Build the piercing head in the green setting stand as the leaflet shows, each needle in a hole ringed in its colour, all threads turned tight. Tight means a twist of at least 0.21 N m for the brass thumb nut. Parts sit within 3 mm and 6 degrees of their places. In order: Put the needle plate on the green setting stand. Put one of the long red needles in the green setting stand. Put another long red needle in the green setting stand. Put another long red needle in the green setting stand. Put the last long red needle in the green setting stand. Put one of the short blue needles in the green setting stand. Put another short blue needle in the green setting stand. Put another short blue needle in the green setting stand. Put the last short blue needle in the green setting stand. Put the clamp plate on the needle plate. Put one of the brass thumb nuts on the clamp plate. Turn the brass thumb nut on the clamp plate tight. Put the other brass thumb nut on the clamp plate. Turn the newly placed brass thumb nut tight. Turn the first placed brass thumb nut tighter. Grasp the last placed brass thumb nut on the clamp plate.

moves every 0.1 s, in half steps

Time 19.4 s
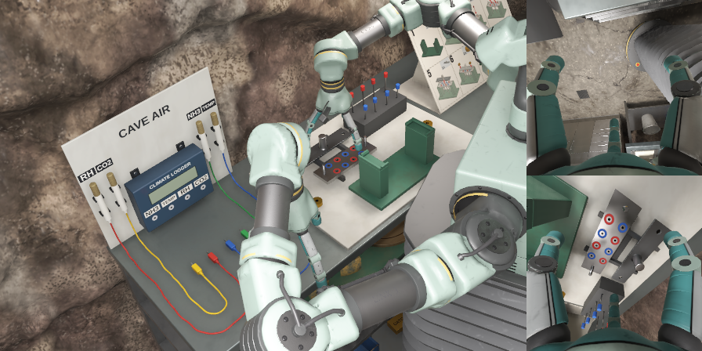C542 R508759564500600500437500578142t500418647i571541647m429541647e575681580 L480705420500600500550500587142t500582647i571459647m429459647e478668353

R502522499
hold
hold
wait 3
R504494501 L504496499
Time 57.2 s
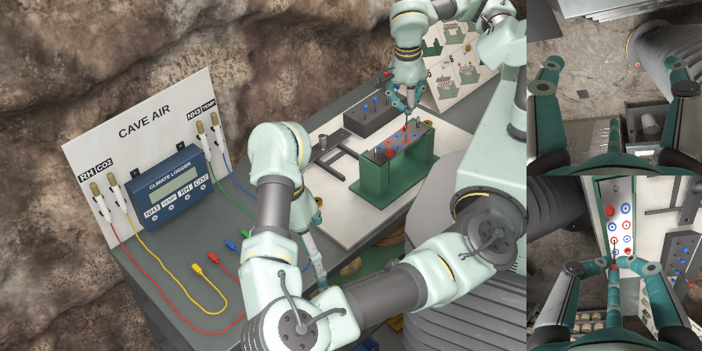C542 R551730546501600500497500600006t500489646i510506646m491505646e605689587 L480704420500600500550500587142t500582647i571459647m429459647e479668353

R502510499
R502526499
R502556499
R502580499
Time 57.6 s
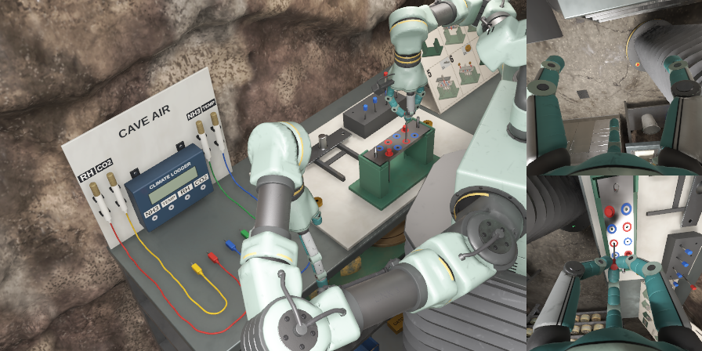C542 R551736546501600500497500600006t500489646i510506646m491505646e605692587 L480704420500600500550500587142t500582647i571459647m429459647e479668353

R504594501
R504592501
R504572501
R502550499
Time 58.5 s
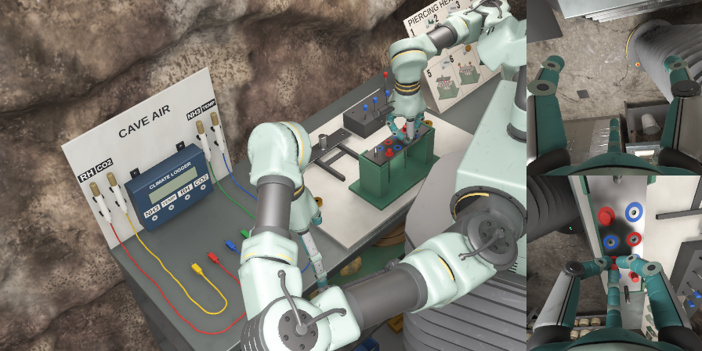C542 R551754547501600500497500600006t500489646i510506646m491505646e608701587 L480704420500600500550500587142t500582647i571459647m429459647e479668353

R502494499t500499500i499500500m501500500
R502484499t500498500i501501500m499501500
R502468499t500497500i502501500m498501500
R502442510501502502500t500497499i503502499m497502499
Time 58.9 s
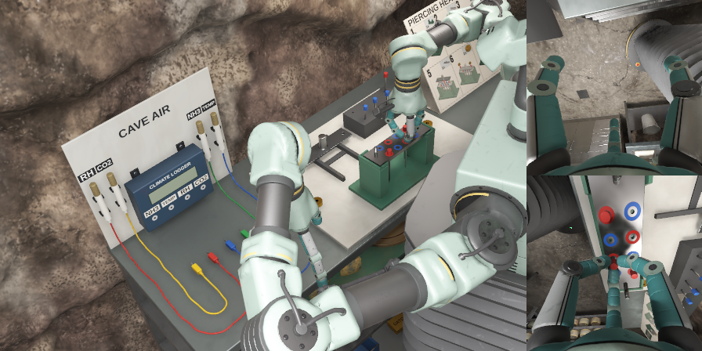C542 R551751547501600500497500600011t500486646i512507646m489506647e608700587 L480704420500600500550500587142t500582647i571459647m429459647e479668353

R502426529501504502500t500496500i504503500m495503500
R501438568501510502500
R501466602498514501500t500497501i503502501
R501488625498520501500
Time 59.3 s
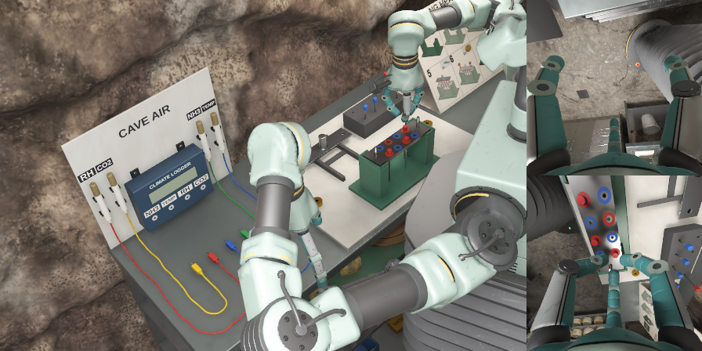C542 R551742559500600500503500600020t500482646i515509646m484509647e614695587 L480704419500600500550500587142t500582647i571459647m429459647e479668353

R502498633500520500500m499501500
R500500634502522499500
R499500632502520499500
R498498630503522501500
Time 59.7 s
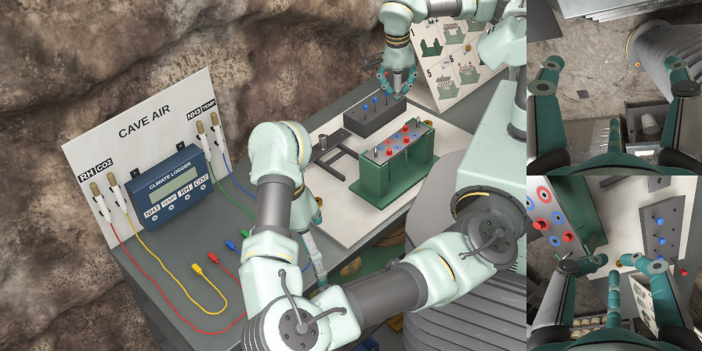C542 R551742583500600499516501599022t500481647i516509646m484509647e620693586 L480704420500600500550500587142t500582647i571459647m429459647e479668353

R498498630503520501500
R501500632503522501500
R501500632502520499500
R499498632502522499500
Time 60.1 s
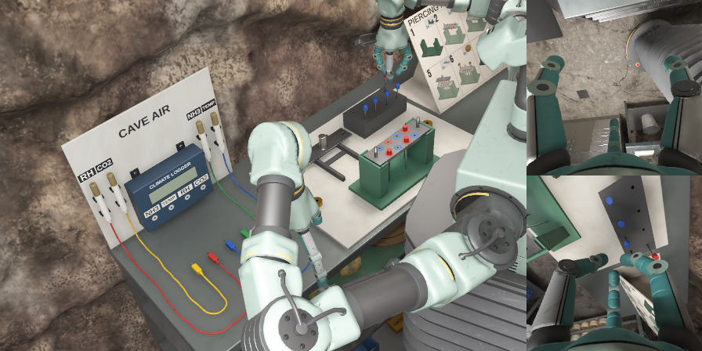C542 R550742606500600499528501596022t500481647i516509646m483509647e619693586 L480704420500600500550500587142t500582647i571459647m429459647e479668353

R498502628502520499500
R498518613503520501500
R499540590503518501500
R499556551
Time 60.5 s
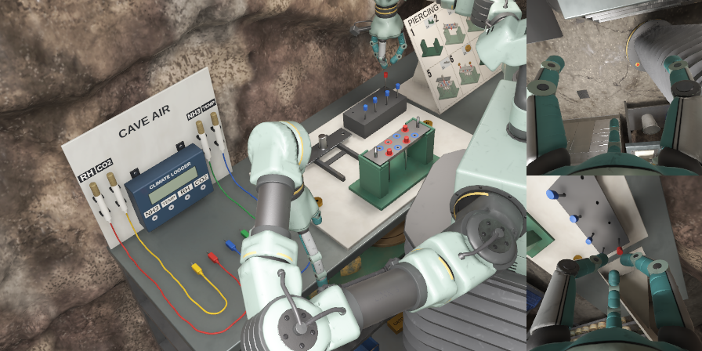C542 R550747625500600499540501592022t500481647i516509646m483509647e610693587 L480704420500600500550500587142t500582647i571459647m429459647e479668353

R499562522502506499500
R501554504
R501542497501502502500
R501522496
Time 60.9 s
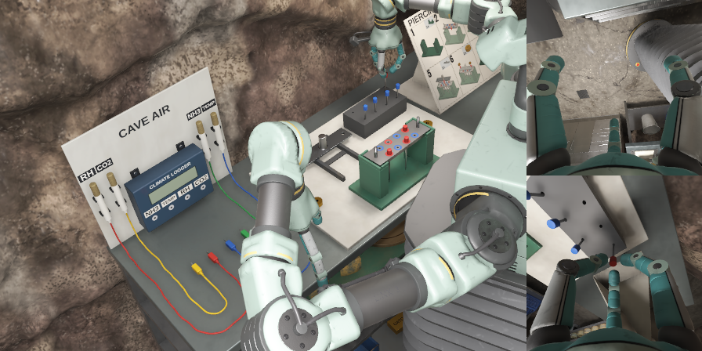C542 R550756627500600500541500591022t500481647i516509646m483509647e608697587 L480704420500600500550500587142t500582647i571459647m429459647e479668353

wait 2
R501498497
hold
Rt500504500i497498500m504498500
R501498497t500505500i496498500
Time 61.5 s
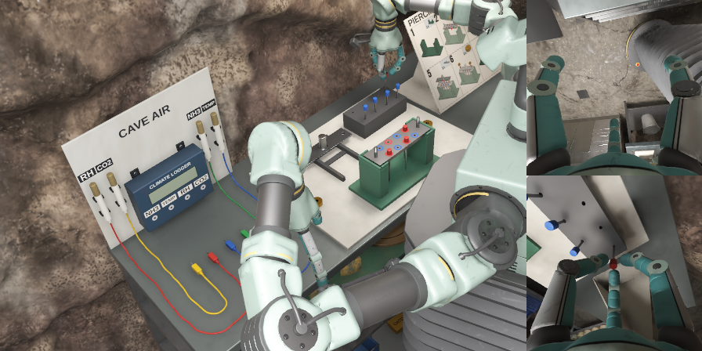C542 R550757627499600500541500591019t500483647i515509646m485509647e609698587 L480704420500600500550500587142t500582647i571459647m429459647e479668353

R501500497t500505500m504498500
R503502497t500505500i496497500m505497500
R503502497t500505500i496497500
Rt500505500m505497500
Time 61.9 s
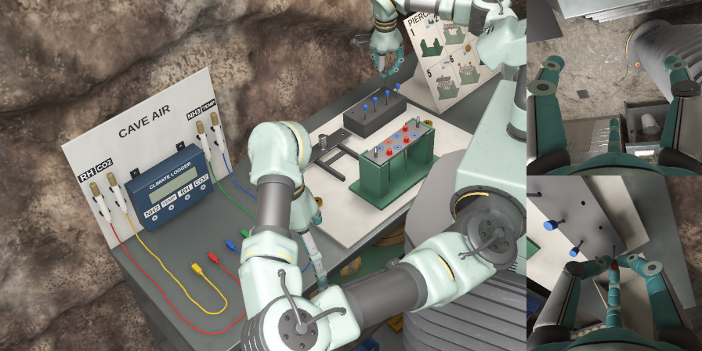C542 R550758627499600500541500591009t500488647i511507647m489506647e609698587 L480704420500600500550500587142t500582647i571459647m429459647e479668353

R501496497t500502499i497498498m503498498
R501486497t500507496i491495494m510495494
R501470497t500511493i485491490m515491489
R501442497501498497500t500513493i484491490m516491489
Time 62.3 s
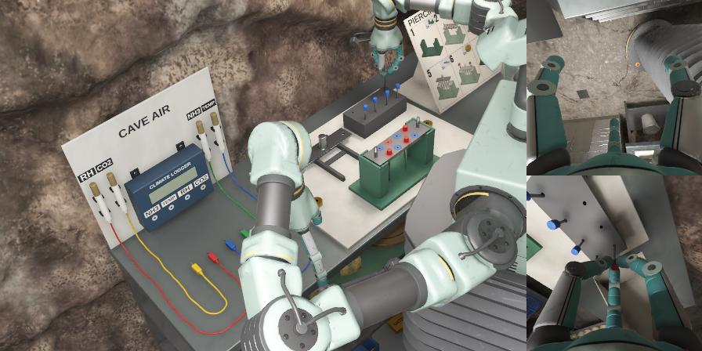C542 R550755627499600500541500591007t500489646i510506646m490506646e609698587 L480704420500600500550500587142t500582647i571459647m429459647e479668353

R501416497501496497500t500512493m515491490
R501390497502490499500
R500376494500484500500
R498372484500478500500t500511494
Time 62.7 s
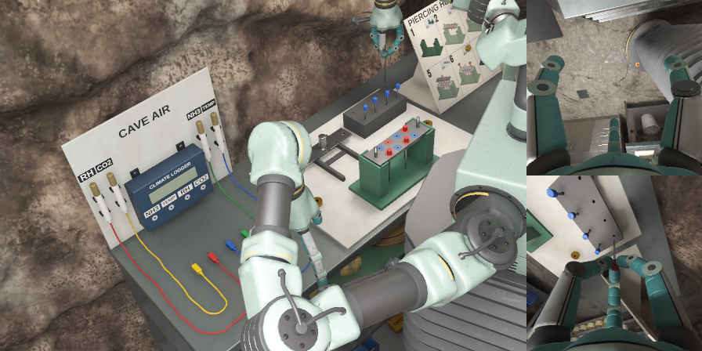C542 R550737627500600500535500594006t500490646i510506646m491506646e608690587 L480704420500600500550500587142t500582647i571459647m429459647e479668353

R497378467499476498500
R493404434499476498500
R489432404499476498500
R487466381500476500500
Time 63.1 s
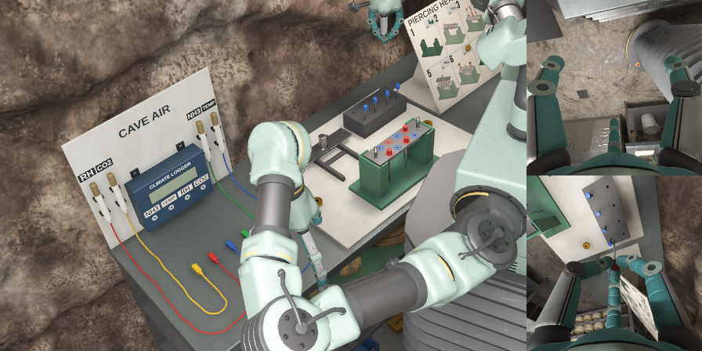C542 R548722615501600501521499598006t500490646i510506646m491506646e609681586 L480704420500600500550500587142t500582647i571459647m429459647e479668353

R485484371500476500500
R487494369500478500500
R487498369497478499500
R487498369497478499500
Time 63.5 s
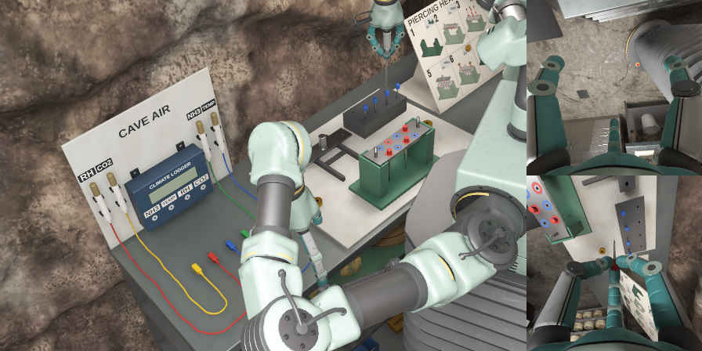C542 R546721593501600501507499600006t500490646i510506646m491506646e613681586 L480704420500600500550500587142t500582647i571459647m429459647e479668353

R485500369498476501500
R484500368498476501500i484493490m514490491
R485498369498476501500
R487498369498476501500
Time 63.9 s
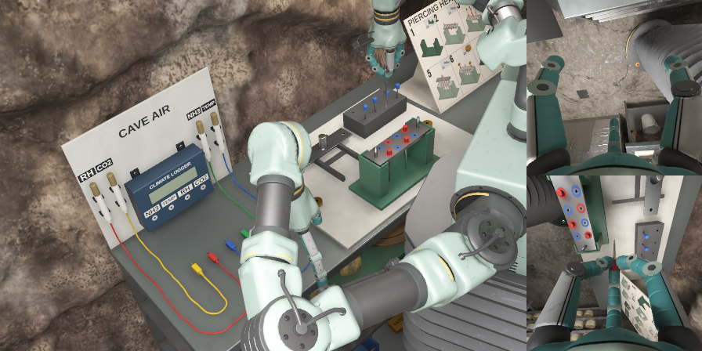C542 R543721570500600501493499600006t500490646i510506646m490506646e609682586 L480704420500600500550500587142t500582647i571459647m429459647e479668353

R487498371498476501500
R489502381497476499500
R490508397499478498500
R492516431500484500500
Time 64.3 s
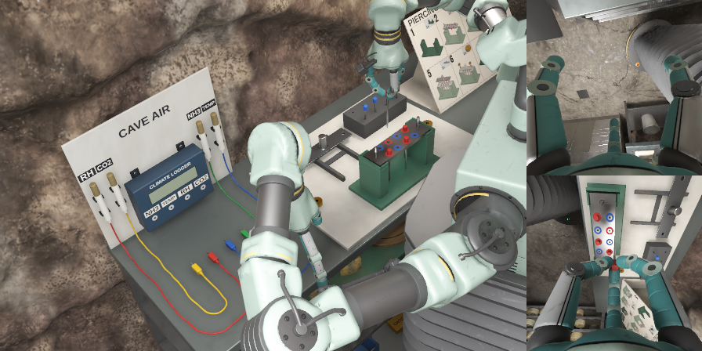C542 R540722550501600501479499598006t500490646i510506646m490506646e598682586 L480704420500600500550500587142t500582647i571459647m429459647e479668353

R496522461498488501500
R502518487
hold
hold
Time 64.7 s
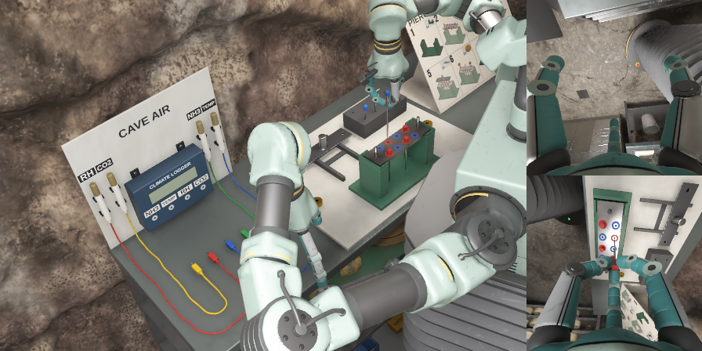C542 R540725547501600500475500597006t500490646i510506646m490506646e595684586 L480704420500600500550500587142t500582647i571459647m429459647e479668353

R502498499
hold
R502500499
R504510501e498516501
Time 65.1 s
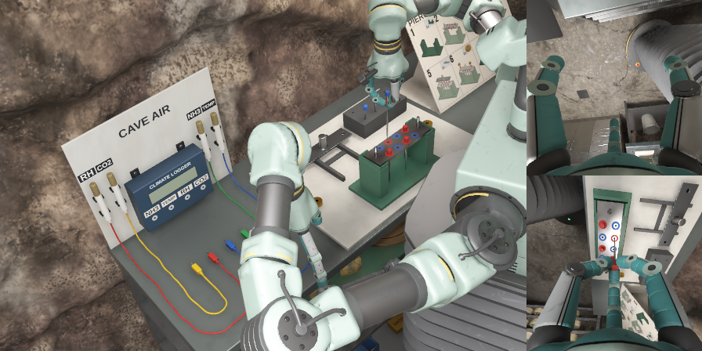C542 R540725547501600500475500597006t500490646i510506646m490506646e595684586 L480704419500600500550500587142t500582647i571459647m429459647e479668353

R507520502
R507526502
R505524502
R503516501
